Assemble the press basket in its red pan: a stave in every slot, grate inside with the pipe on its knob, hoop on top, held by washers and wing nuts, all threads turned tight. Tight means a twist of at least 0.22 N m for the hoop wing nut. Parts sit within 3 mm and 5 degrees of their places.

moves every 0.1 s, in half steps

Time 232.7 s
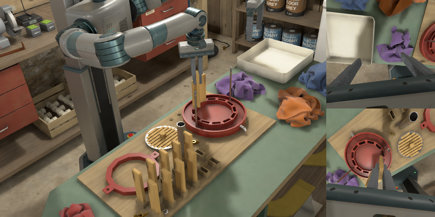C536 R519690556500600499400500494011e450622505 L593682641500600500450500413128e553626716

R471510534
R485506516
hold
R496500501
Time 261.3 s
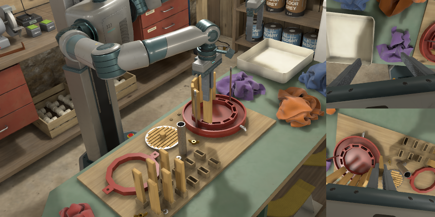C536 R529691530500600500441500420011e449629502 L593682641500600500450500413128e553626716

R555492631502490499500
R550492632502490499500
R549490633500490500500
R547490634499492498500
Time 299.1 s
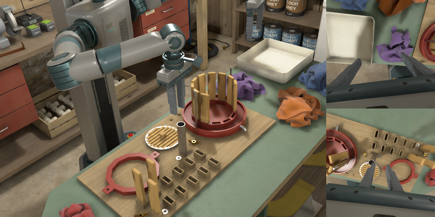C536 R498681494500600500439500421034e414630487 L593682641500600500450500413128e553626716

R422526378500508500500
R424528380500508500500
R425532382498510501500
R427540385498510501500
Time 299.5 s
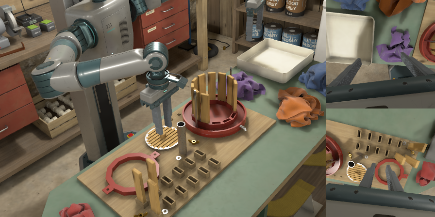C536 R486686475500600501435501424034e402634485 L593682641500600500450500413128e554626716

R433558396498510501500
R442578411498508501500e461534494
R458598437497508500500e474532495
R474608462497508500500e482538496
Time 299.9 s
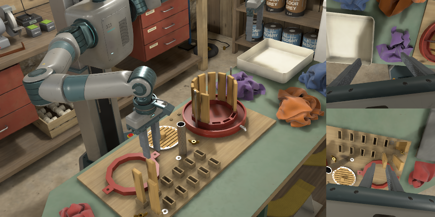C536 R476697459500600501431501427034e395639483 L593681641500600500450500413128e554626716

R487598482e495536496
R494578495
R497546500
hold
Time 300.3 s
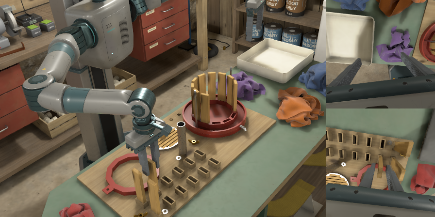C536 R474711457500600500430500429034e393644483 L593682640500600500450500413128e554626716

hold
hold
R500498503
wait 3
R501496504
hold
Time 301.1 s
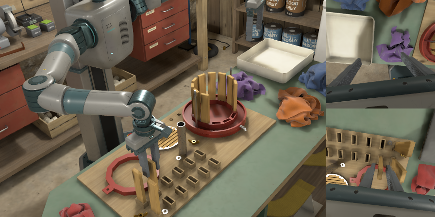C536 R474712457500600500430500429034e393645483 L593682641500600500450500413128e554626716

hold
hold
hold
R500498503500500500466
hold
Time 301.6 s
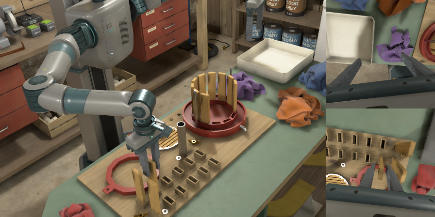C536 R475712457500600500430500429019e393645483 L593682641500600500450500413128e554626716

hold
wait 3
R497484502
R498460501
R500432503500498500500
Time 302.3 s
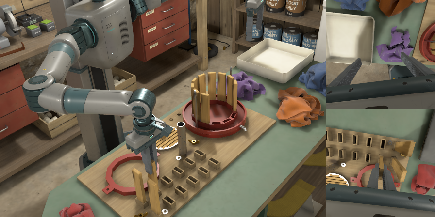C536 R475711457500600500430500429011e393644483 L593682640500600500450500413128e554626716

R502414506
R513416520500492500500
R531428539500486500500
R555448561500480500500
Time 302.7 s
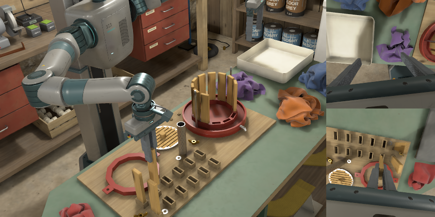C536 R477698459500600500432500427011e395640483 L593681641500600500450500413128e554626716

R575464581500476500500e570476508
R589476596500472500500
R595482604500470500500
R594488607500470500500
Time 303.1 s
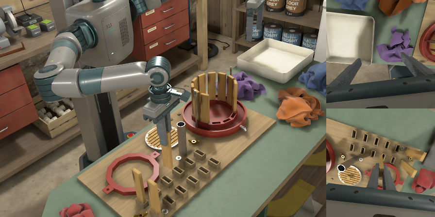C536 R490693473500600500443500418011e406636485 L593682641500600500450500413128e554626716

R594490607500470500500
R594490607502470499500
R595488609502470499500
R594488610502470499500e602488534
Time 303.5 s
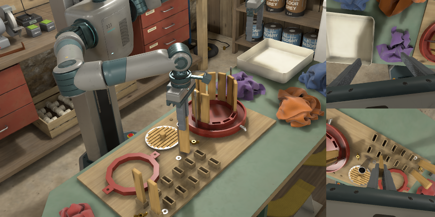C536 R505692489500600500458500409011e420635488 L593682641500600500450500413128e554626716

R592490611500470500500e604486540
R589490611500470500500e602488544
R588490612499470498500e603490548
R583488615500470497500e601490552
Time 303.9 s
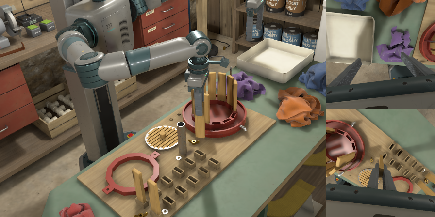C536 R518691505499600500472500404011e436633494 L593682641500600500450500413128e554626716

R578490619502468499500
R570490622502470499500
R559492623500470500500
R547498610499474498500
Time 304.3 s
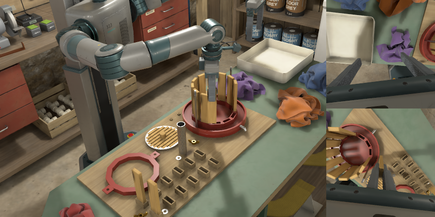C536 R531690524499600500488500401011e451631503 L593682641500600500450500413128e553626716

R533506588499478498500
R518510559502486499500
R508508531
R501504512
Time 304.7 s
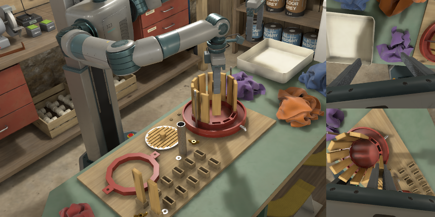C536 R537691538500600500500500400011e457631508 L593682641500600500450500413128e553626716

hold
hold
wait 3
R496498498
R495500496
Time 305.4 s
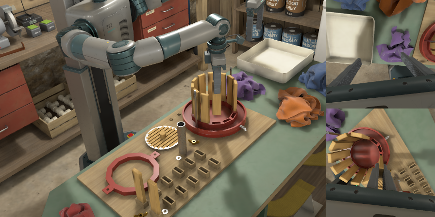C536 R537691538500600500500500400011e458632508 L593682641500600500450500413128e553626716

hold
hold
R496498501
hold
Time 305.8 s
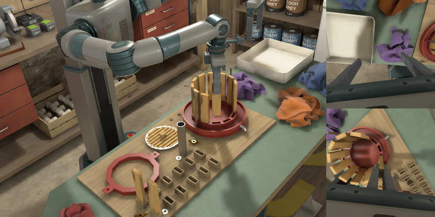C536 R537691538500600500500500400011e457632508 L593682641500600500450500413128e553626716

hold
R497506500
R498516501
R498530501
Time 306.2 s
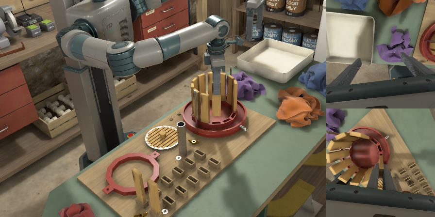C536 R537693538500600500500500400011e457632508 L593682641500600500450500413128e553626716

R498538501
R497536500
R497532500
R497530500
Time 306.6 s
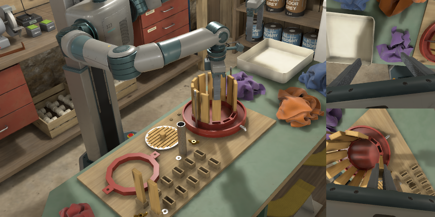C536 R537699538500600500500500400011e457636507 L593682641500600500450500413128e553626716

R497530500
R497528500
R497526500
hold
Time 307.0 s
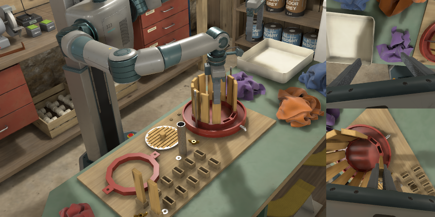C536 R537704538500600500500500400011e458638507 L593682641500600500450500413128e553626716

hold
hold
hold
R497498500500500500523
hold
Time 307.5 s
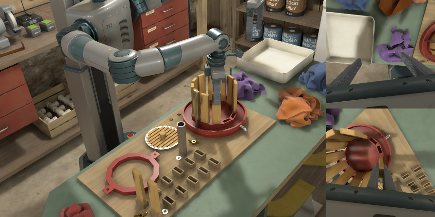C536 R537704538500600500500500400016e458639506 L593682641500600500450500413128e553626716

hold
hold
R497496500
R497480500
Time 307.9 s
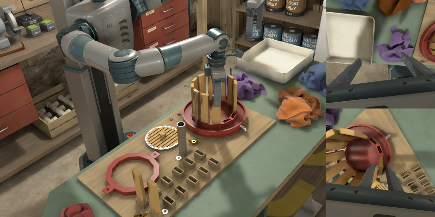C536 R537704538500600500500500400034e458639506 L593682641500600500450500413128e553626716

R497458500
R494434495
R488418484
R472418459
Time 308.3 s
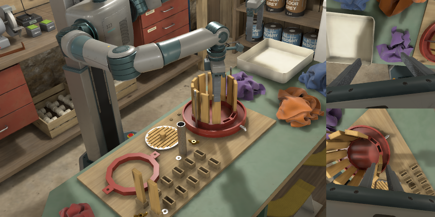C536 R537696537500600500501500400034e457635507 L593682641500600500450500413128e553626716

R457428432
R443448406500510500500e436474460
R433464390500518500500
R429476381500526500500
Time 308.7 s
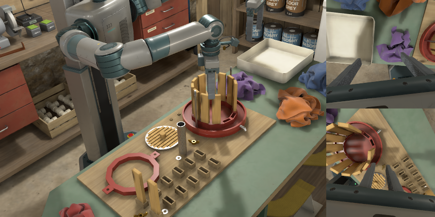C536 R529687525500600500497500400034e448630501 L593682641500600500450500413128e553626716

R425482379500530500500
R425484379500532500500
R427486378498532501500
R428488379498532501500
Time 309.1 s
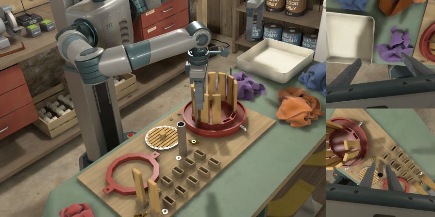C536 R518684505500600501480501402034e434630494 L593682641500600500450500413128e554626716

R428492379498532501500
R425496379500532500500
R425500379500532500500
R425502379500532500500
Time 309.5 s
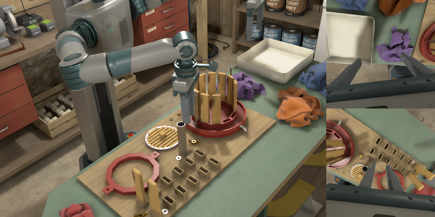C536 R507683485500600501463501407034e422631489 L593682641500600500450500413128e553626716

R427506378498532501500e448506486
R428510379498532501500
R428512379498532501500
R426514380498532501500
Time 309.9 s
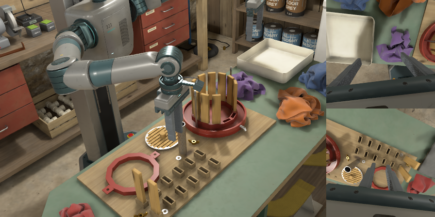C536 R495685466500600501447501415034e414633487 L593682641500600500450500413128e553626716

R426518380497532500500
R428524382497532500500
R431532387497528500500
R438552399
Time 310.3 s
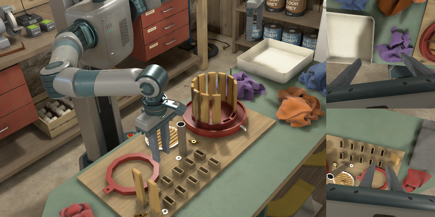C536 R484689446500600501433501426034e409635485 L593681641500600500450500413128e553626716

R448572416498510501500
R463594440
R477602462
R487594482
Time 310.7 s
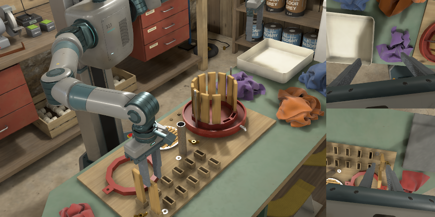C536 R477702435500600501430500429034e408641485 L593682641500600500450500413128e553626716

R494574495
R497544502
R500520503499500498500
hold
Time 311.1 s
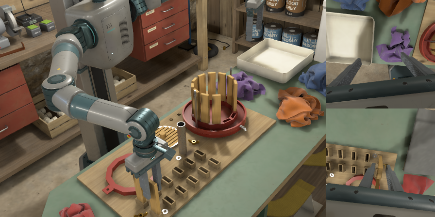C536 R476712434500600500430500429034e407646484 L593682640500600500450500413128e553626716

R500498503
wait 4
R501496504
R502496506
hold
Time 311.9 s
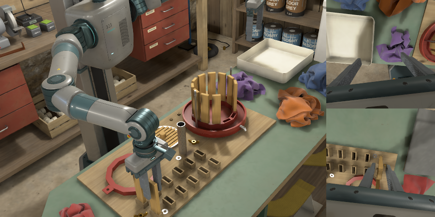C536 R476712434500600500430500429034e407646484 L593682641500600500450500413128e553626716

hold
hold
hold
R497496502500500500466
hold
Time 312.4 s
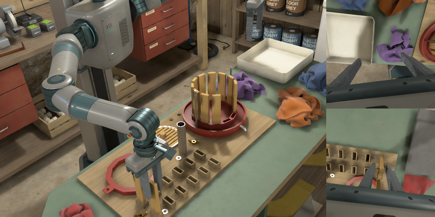C536 R477712434500600500430500429029e407646484 L593682641500600500450500413128e554626716

hold
hold
R500484503
R500460503
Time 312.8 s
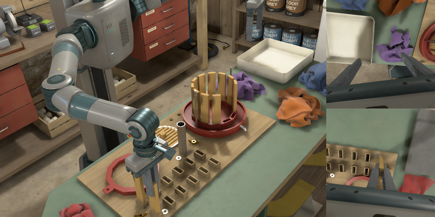C536 R476712434500600500430500429011e407646484 L593682641500600500450500413128e553626716

R501434504e514468505
R503416508500504500500
R511416519500508500500
R530428540500516500500
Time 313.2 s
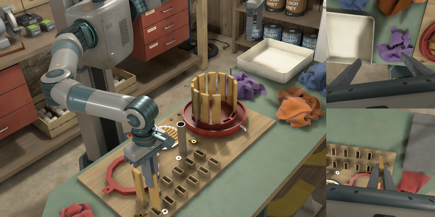C536 R477701435500600500429500430011e408640485 L593682641500600500450500413128e553626716

R550448565500524500500
R571464586500530500500
R583478603500534500500
R591484609500536500500
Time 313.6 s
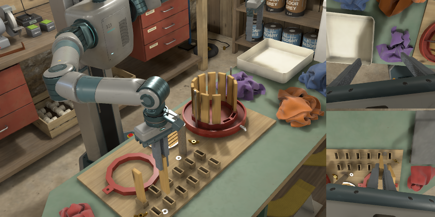C536 R487694446500600500419500441011e412637486 L593682641500600500450500413128e553626716

R592488614500538500500
R592490614500538500500
R590492615500540500500e571488522
R590492615502538499500e578488524
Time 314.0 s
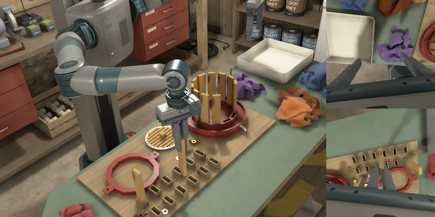C536 R502693464500600499408500460011e420636488 L593682641500600500450500413128e553626716

R588492616502538499500e576486528
R588490619502538499500
R584490620500538500500
R582490621500538500500
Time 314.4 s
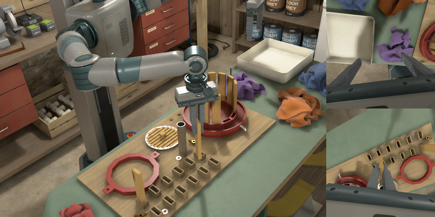C536 R517692482500600500402500480011e432633492 L593682641500600500450500413128e553626716

R580492622500538500500
R577492624502538499500
R576492626502538499500
R573492625502538499500
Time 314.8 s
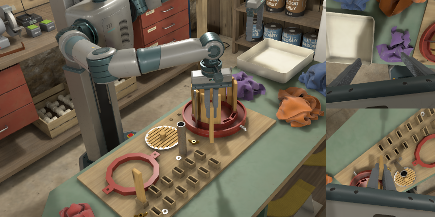C536 R530691502500600500400500501011e445632499 L593682641500600500450500413128e553626716

R571492626500538500500
R570492628500538500500
R568492629500538500500
R565490628500538497500
